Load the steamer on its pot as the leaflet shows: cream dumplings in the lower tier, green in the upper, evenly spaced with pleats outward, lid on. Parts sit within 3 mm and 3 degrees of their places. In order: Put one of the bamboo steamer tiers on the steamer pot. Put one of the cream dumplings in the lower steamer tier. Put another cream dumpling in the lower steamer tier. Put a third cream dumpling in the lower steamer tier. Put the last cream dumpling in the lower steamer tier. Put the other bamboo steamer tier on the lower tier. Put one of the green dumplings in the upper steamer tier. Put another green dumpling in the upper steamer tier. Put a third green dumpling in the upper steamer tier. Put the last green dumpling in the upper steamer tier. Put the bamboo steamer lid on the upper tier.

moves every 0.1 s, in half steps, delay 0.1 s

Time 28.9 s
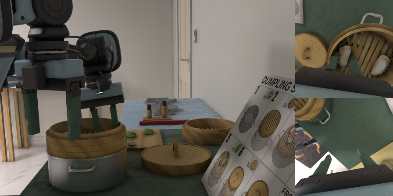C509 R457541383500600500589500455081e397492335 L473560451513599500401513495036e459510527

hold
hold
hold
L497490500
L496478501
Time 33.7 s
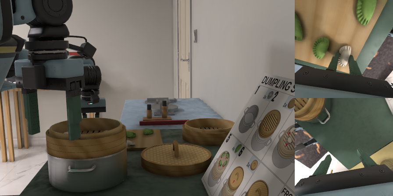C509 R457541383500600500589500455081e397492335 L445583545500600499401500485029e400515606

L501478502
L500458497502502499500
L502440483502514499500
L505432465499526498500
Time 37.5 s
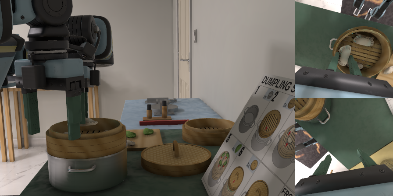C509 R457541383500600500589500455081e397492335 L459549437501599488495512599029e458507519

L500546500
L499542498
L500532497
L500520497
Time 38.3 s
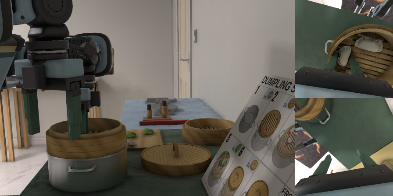C509 R457541383500600500589500455081e397492335 L459560436501599487494513599036e459515520

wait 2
L501490502
L501478504
L499462508e501472504
L500448516
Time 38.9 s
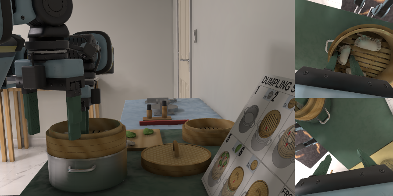C509 R457541383500600500589500455081e397492335 L460558437502599487494513599036e459514520

L507442538503504500500
L516446561504508499503
L522468585504510499500
L527490599504510502504
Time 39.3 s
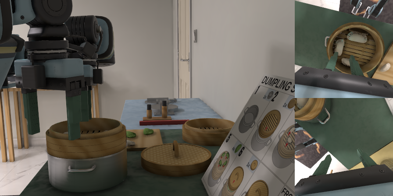C509 R457541382500600500589500455081e397492335 L461546445502599489497511599037e459507527

L529500603504510502500e489502588
L529504603506510501500e484500588
L528512601506510501500
L529522600506510501504
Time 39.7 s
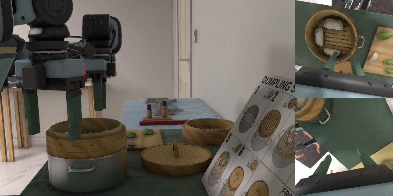C509 R457541383500600500589500455081e397492335 L467545467500600492505508600041e456507546

L528536598506510501500
L526548592504510499500
L525558585504510499500e469522561
L524564581507508499503e469520556
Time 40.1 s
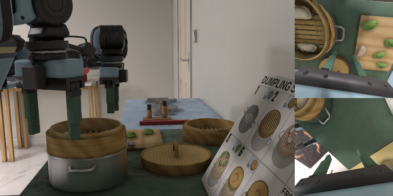C509 R457541383500600500589500455081e397492335 L472551486500600494512506599045e450513564

L521566570506508501500
L518564560504508499500
L515554547504506499500
L511544535503506500500
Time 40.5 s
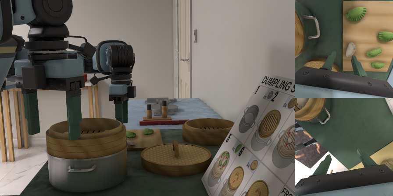C509 R457541383500600500589500455081e397492335 L478567505500600499519501598048e444518574

L508530522
L504516512502502499500
L502508506
hold
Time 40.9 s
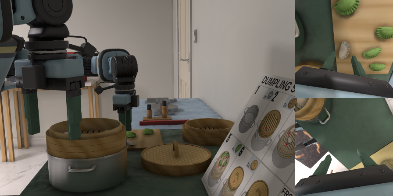C509 R457541383500600500589500455081e397492335 L480574510500600500522500597048e441521577

hold
hold
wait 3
L497514500498500501497
L494528499
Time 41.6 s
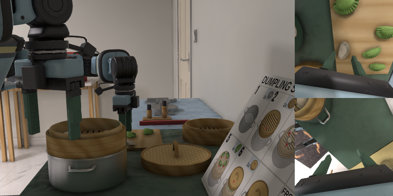C509 R457541383500600500589500455081e397492335 L480574511500600500523500597048e441521577

L496536501
L500536500
L502528499
L499516498500500500484
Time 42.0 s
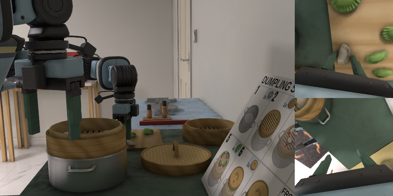C509 R457541383500600500589500455081e397492335 L479582511500600500522500597045e441524577

L499506498
hold
hold
hold
hold
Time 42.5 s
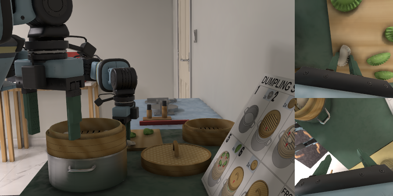C509 R457541383500600500589500455081e397492335 L479583510500600500522500597030e441525577

L500498500
L500482500
L500460500e503480500
L497436493502496499500e507468497
L492422483504492499500e514464486
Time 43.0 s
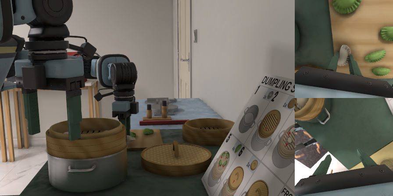C509 R457541383500600500589500455081e397492335 L479577510500600500522500598029e441523577

L488414469504490499500
L482414455504490499500
L477416449506488501500
L474418446506488501500e529456450
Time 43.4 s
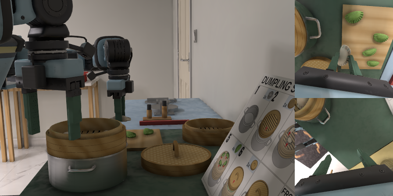C509 R457541383500600500589500455081e397492335 L475558502501600503515497599029e445515572

L472430437506488501500e527438445
L468446426506488501500e527438435
Re501498502 L463468417506488501500e524444424
L459486412506490501500e523458417
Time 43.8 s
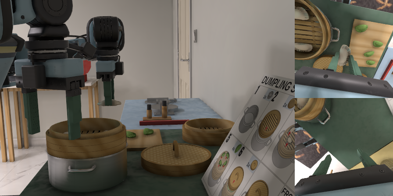C509 R457541383500600500589500455081e397492335 L469544487500600507505493600029e451503560

L462496418504490499500e520476417
L467500424503490500500e515484426
L474506439503492500500e511494437
L478510454502494499500
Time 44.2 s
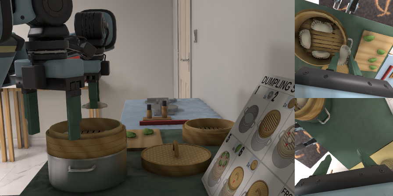C509 R457541383500600500589500455081e397492335 L461543470499599511498489599029e456496542

L487512474
L496510488500498500500
L499508496
L499504498
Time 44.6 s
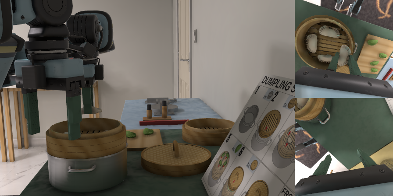C509 R457541383500600500589500455081e397492335 L458546464500599512495488599029e457497535

hold
hold
hold
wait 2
L500516497
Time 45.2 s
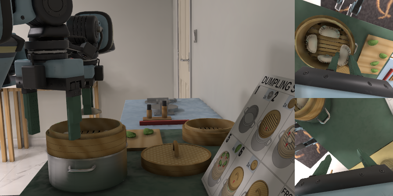C509 R457541383500600500589500455081e397492335 L458546464499599512495488599029e457497535

L500534497
L499544498
L498548501
L500542503499498498500
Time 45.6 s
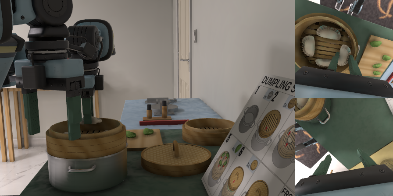C509 R457541383500600500589500455081e397492335 L458554464500599512495488599029e458501534

L501534502
L500520500
L500508500500502500507
L500502500
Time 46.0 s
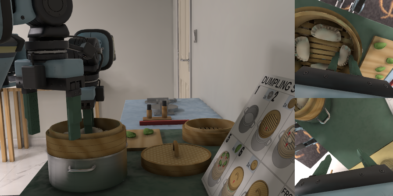C509 R457541383500600500589500455081e397492335 L458560464500599512494488599029e458505535

hold
hold
hold
hold
L499490498e499488496
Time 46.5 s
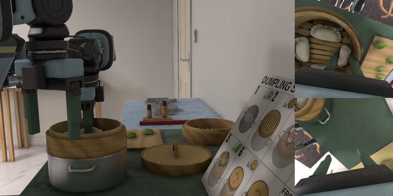C509 R457541383500600500589500455081e397492335 L458560464500599512495488599036e458505535

L499478496e498478494
L501460492
L504446492500496500500
L519444510500486500500
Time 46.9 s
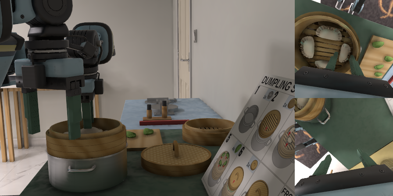C509 R457541383500600500589500455081e397491335 L458553463500599511494489599036e458501534

L538448534499474498500
L554468554497466497500
L563490565497464500503
L567506570499464498500
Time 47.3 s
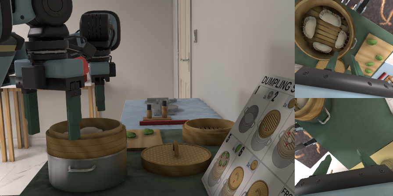C509 R457541383500600500589500455081e397491335 L467544471499600510474490596036e456497540

L567512567499462498500e488506551
L566516565497462497500e488506546
L564518566497464497500e488512543
L564522566497464497500e491514536
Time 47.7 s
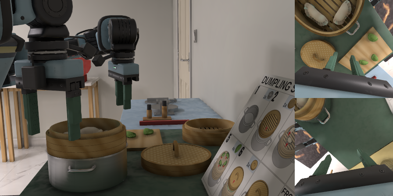C509 R457541383500600500589500455081e397492335 L480547485497600508451492587039e454499552

L564526566499464498500e490514532
L564526566500464497500
L563528565499462496503
L564528564497462497500
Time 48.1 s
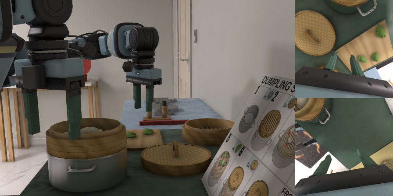C509 R457541383500600500589500455081e397492335 L496553501497600506426494567041e452503559

L563530565497464497500
L563530565497464497500
L563530565497462497500
L564530564499462496500e505512493
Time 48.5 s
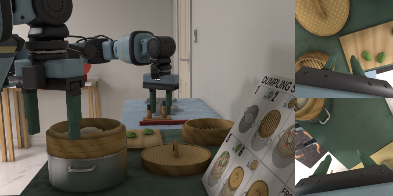C509 R457541383500600500589500455081e397492335 L510559516497600503410496543042e451507562

L563530562499464496503e509510485
L559526560499466498500e510510477
L554524554499470498500
L545524543500474497500
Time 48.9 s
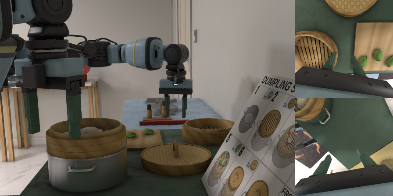C509 R457540383500600500589500455081e397492335 L522565528498600501402498520045e452510559

L536516532499480496500
L524508520500488497500
L513506513500492500500
hold
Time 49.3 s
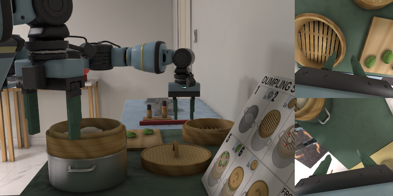C509 R457541383500600500589500455081e397492335 L530569536499600500400499504045e455512553

L503502503
hold
hold
hold
hold
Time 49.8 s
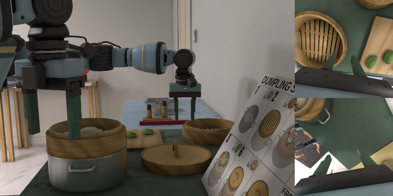C509 R457541383500600500589500455081e397492335 L531569537499600500400499503045e455513551

hold
L500508497500500497493
L499520496
L500540497
L500552500500498500494
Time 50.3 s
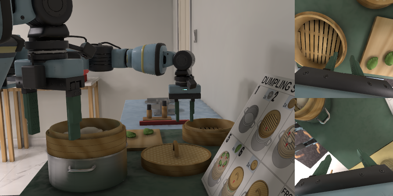C509 R457541383500600500589500455081e397492335 L531571537501600500400501503038e455514552

L500546500
L500526500
L499510498
hold
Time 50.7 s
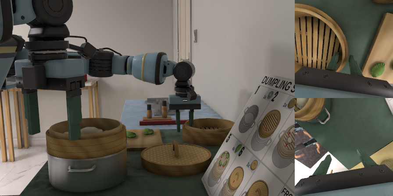C509 R457541383500600500589500455081e397492335 L531580537500600500400500502032e455518551

L500502500
L500502500500500500467
hold
hold
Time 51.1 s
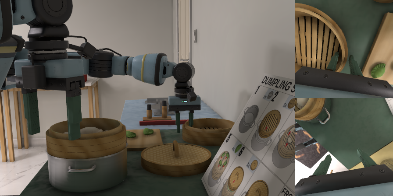C509 R457541383500600500589500455081e397492335 L531581536501600500400501502030e455519551

hold
L502496499
L502478499
L500454500
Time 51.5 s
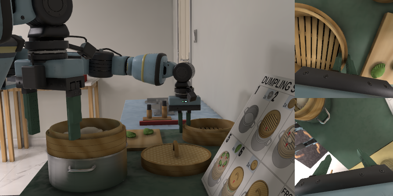C509 R457541383500600500589500455081e397492335 L531581536500600500400500502014e455519551

L501428502
L497410497e495452509
L479410481e489446527
L457420463
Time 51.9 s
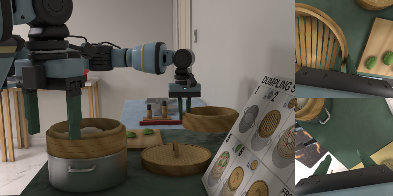C509 R457541383500600500589500455081e397492335 L530566536500600500400500502014e455512552

L440438448
L431448437500498500500
L427456433
L426456431498498501500
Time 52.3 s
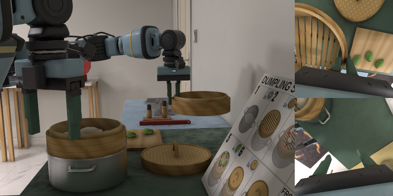C509 R457541383500600500589500455081e397492335 L518552526501600501400501501014e451504562

L426456431e490478510
L425458432e494478505
L423468431499498498500e497482500
L424478428e499484496
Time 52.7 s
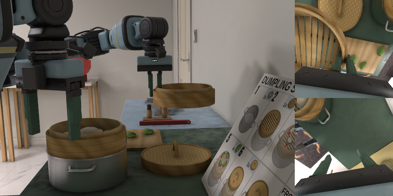C509 R457541383500600500589500455081e397492335 L502543511500600501400500500014e448499565

L421488428e506490485
L418494425498498501500e508492481
L418500425e512490470
L421500425e512488467
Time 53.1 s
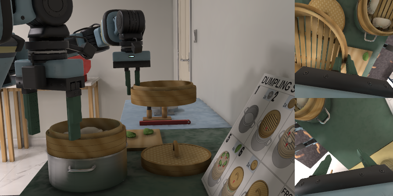C509 R457541383500600500589500455081e397492335 L485540495501600500400501498014e449497562

L420500426e513486461
L420498426500498500500e515486452
L421500428e514484447
L420500426
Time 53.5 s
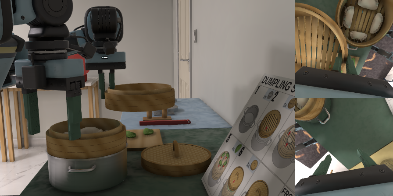C509 R457541383500600500589500455081e397492335 L467539479501600501400501497014e452494553

L421500428499498498500
L421500428
L426500431
L432500439498500501500e500480430
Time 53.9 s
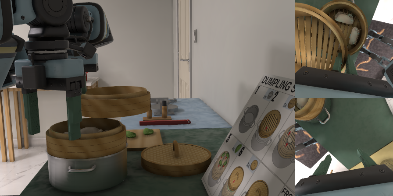C509 R457541383500600500589500455081e397492335 L452540464501600500400501496014e455491539

L446504449
L460508463500498500500
L475510479
L490510490
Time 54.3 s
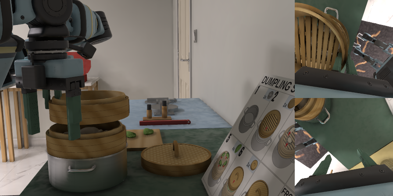C509 R457541383500600500589500455081e397492335 L437541451500600500400500495014e455488526

L496508495
L499504498
hold
hold
